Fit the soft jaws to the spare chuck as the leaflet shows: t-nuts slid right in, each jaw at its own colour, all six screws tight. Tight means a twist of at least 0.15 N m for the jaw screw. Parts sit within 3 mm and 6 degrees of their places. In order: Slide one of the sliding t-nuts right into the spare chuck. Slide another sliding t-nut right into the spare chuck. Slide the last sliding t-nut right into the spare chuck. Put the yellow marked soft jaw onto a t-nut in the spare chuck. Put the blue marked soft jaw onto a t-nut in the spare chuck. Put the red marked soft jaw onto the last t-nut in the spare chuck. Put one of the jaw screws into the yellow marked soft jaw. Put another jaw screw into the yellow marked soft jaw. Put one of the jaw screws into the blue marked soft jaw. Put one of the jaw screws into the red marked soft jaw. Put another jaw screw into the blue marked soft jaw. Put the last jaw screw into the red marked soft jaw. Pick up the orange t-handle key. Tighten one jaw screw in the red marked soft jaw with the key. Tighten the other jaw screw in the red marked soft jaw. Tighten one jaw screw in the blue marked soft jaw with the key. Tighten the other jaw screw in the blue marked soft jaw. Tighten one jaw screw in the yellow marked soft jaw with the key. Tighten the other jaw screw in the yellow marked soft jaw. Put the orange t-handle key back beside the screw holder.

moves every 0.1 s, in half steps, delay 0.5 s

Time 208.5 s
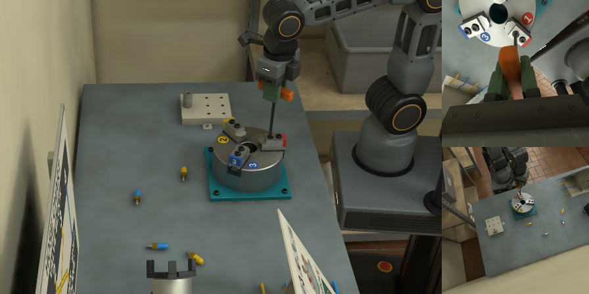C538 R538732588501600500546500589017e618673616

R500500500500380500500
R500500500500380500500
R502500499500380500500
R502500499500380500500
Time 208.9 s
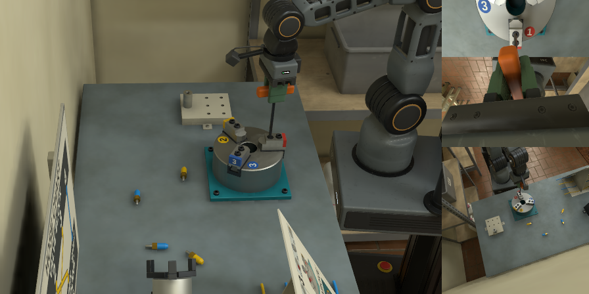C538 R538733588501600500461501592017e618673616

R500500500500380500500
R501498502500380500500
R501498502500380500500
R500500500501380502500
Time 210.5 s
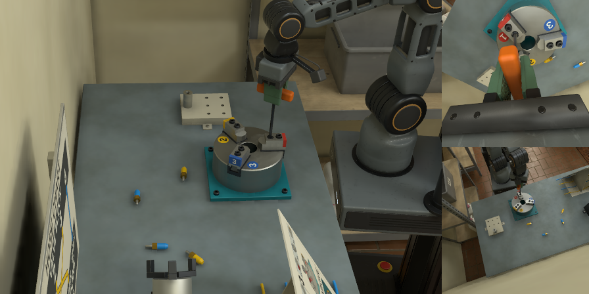C538 R539734588501600500446500416017e618673616

R497500499500618500500
R498500501498618501500
R500500500498618501500
R500500500500618500500
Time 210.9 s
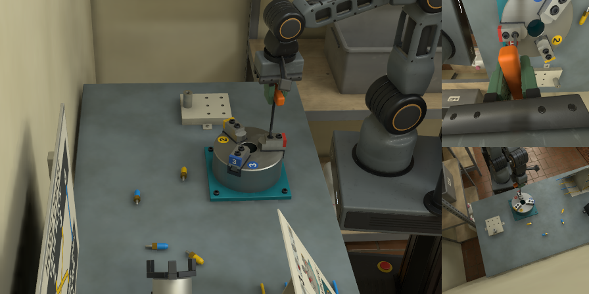C538 R539734588500600500400500497017e618673616

R500500500500620500500
R498500501500620500500
R498500501498618501500
R500500500498618501500
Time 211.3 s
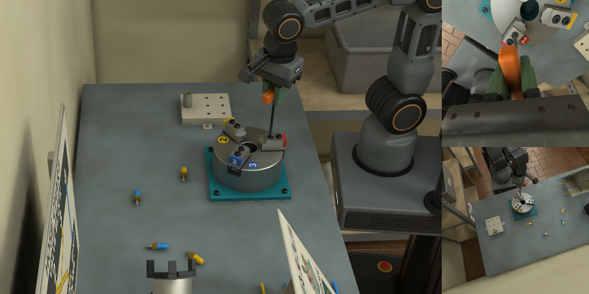C538 R538734588501600500425501566017e618673616

R500500500500618500500
R500500500500618500500
R500500500500620500500
R501500502500620500500
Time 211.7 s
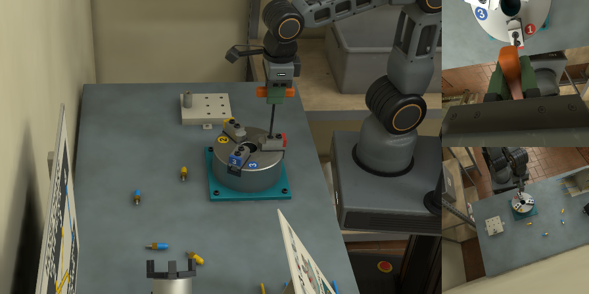C538 R538734588501600500502500600017e618673616

R500500500500618500500
R500500500500618500500
R500500500500618500500
R500500500500620500500
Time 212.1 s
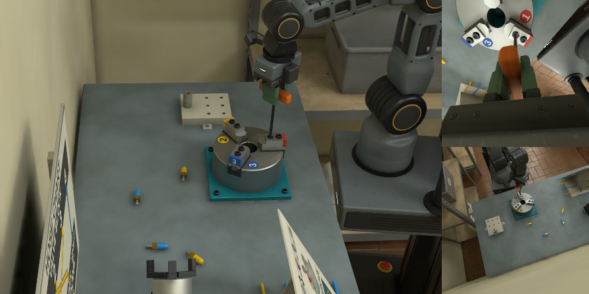C538 R538734588501600500577499563017e617673616

R502500499500618500500
R502500499501610502500
R500500500500572500500
R500500500500528500500
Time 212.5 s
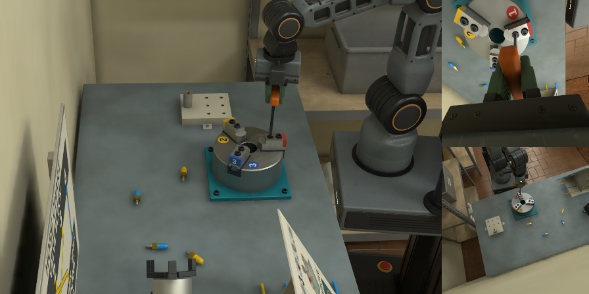C538 R538734588501600500598499482017e618673616

hold
R500500500500502500500
hold
hold
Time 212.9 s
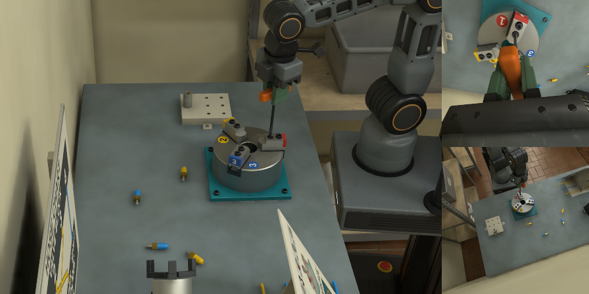C538 R539734588500600500555499417017e618673616

R500500500500502500500
R500498500
R500494500500490500500
R500490500500472500500
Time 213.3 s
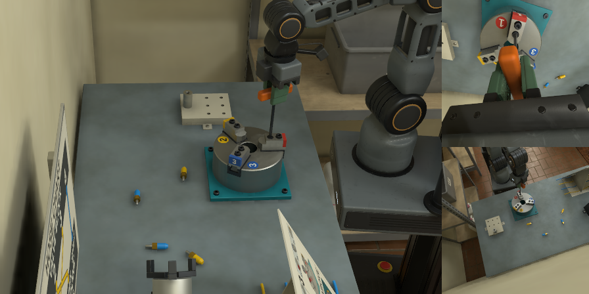C538 R539734588501600500551499414017e618673616

R500490500500442500500
R500496500500418500500
R498500501500404500500
R498500501500402500500
R500502500500402500500
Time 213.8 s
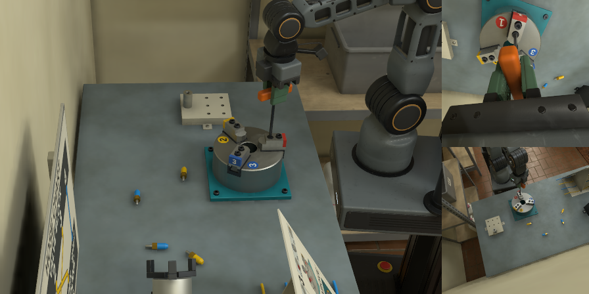C538 R539733588501600500555499417017e618673616

R500502500500408500500
R500504500500440500500
R500506500500486500500
R500506500500542500500
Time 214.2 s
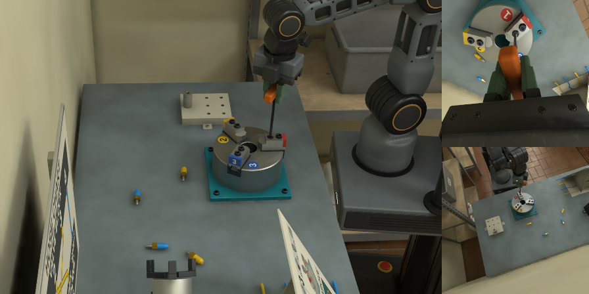C538 R538732588501600500596499471017e618673616

R500502500500584500500
R500500500498602501500
R500500500498602501500
R500500500500566500500
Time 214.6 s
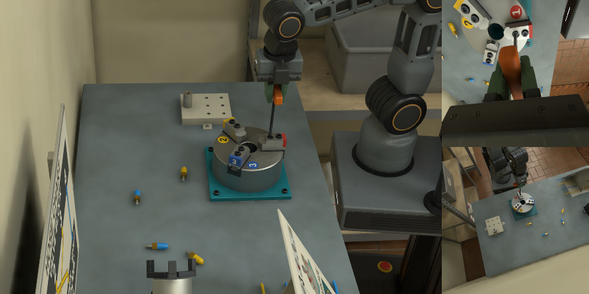C538 R538733588501600500599499512017e618673616

R500500500500528500500
hold
hold
R500494500500484500500
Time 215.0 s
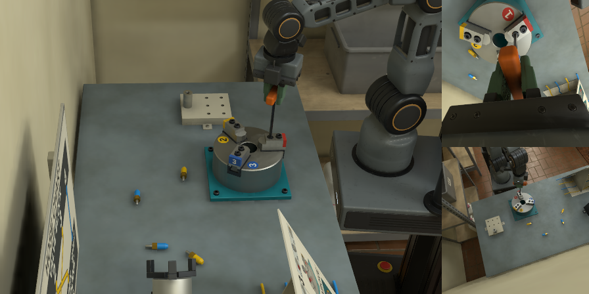C538 R539734588501600499586499450017e618673616

R500486500500462500500
R500476500500428500500
R500474500500400500500
R498484501500384500500
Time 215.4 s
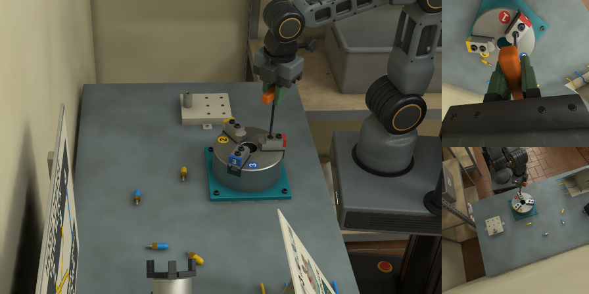C538 R539734588501600500580499440017e618673616

R500494500500382500500
R500500500500382500500
R502500499500382500500
R502500499500382500500
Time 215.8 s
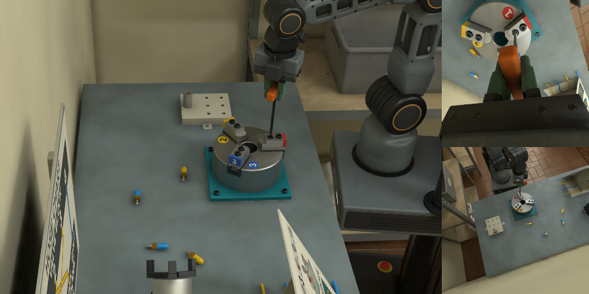C538 R539730588501600500597499474017e618673616

R504498501500382500500
R504500501500380500500
R506500500500380500500
R506500500500382500500
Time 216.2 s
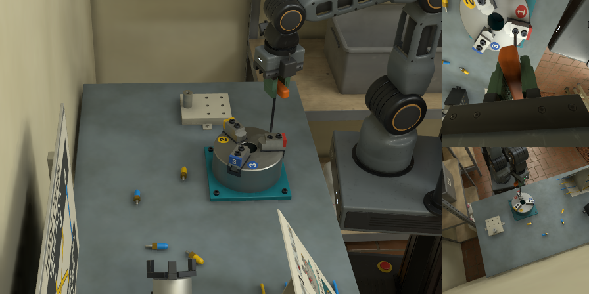C538 R538729588501600500582500557017e618673616

R506500500500382500500
R506500500500382500500
R506500500500382500500
R508500499500382500500
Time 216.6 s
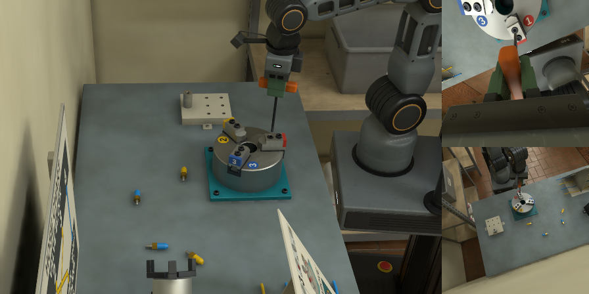C538 R539729588501600500510500599017e619673616

R509500501500382500500
R507502502501382502500
R504504501501380502500
R504504501500382500500
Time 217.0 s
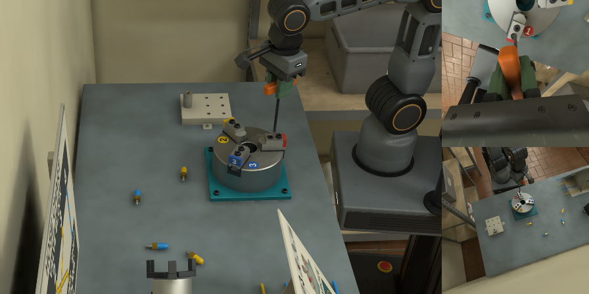C538 R541729588501600499423501564017e621673617

R504502501500382500500
R504502501500382500500
R504502501500382500500
R503502501500382500500
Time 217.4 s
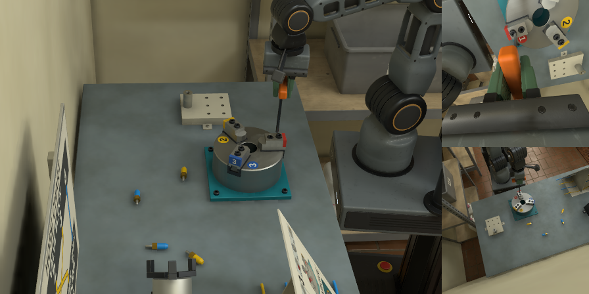C538 R542730588500600499401500483017e622673617

R501500502500388500500
R500500500500428500500
R500500500
hold
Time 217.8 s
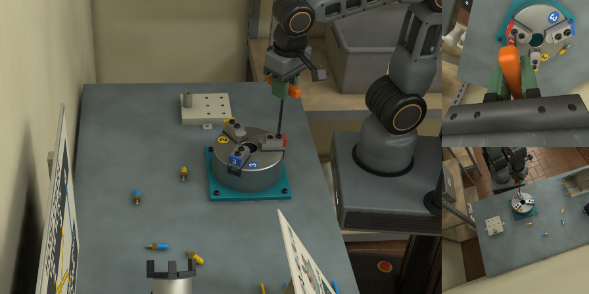C538 R543730588501600499440500420017e623673618

hold
R500508500
R500514500500506500500
R500510500500546500500
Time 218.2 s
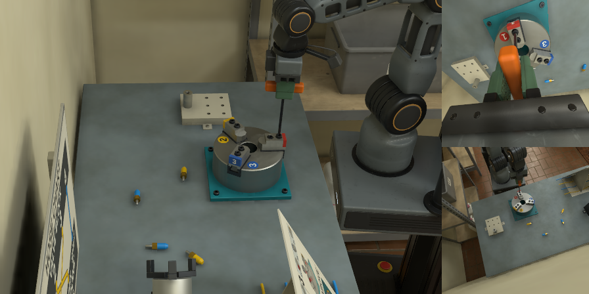C538 R543730588501600500500500400017e623673618

R500504500500590500500
R500500500500610500500
R500500500500614500500
R500500500500614500500
R500500500500616500500
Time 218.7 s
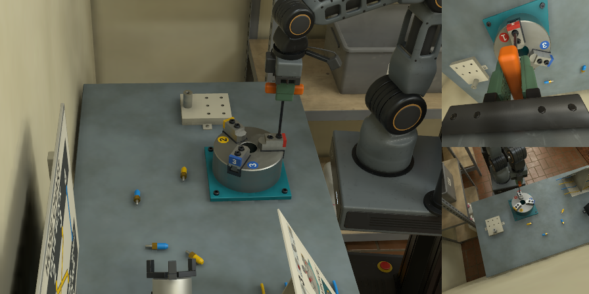C538 R544732589501600500494500400017e623673618

R500500500500616500500
R499500498500616500500
R499500498500616500500
R498500501500614500500
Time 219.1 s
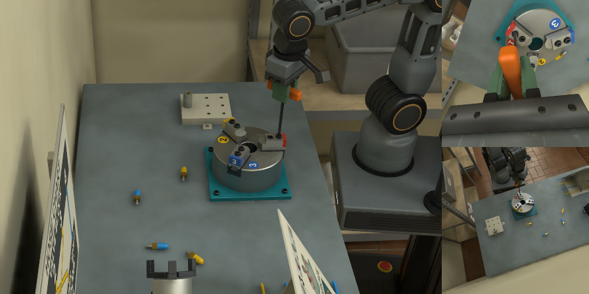C538 R544732589501600500432500427017e623673618

R498500501498614501500
R498500501498616501500
R500500500500616500500
R500500500500616500500
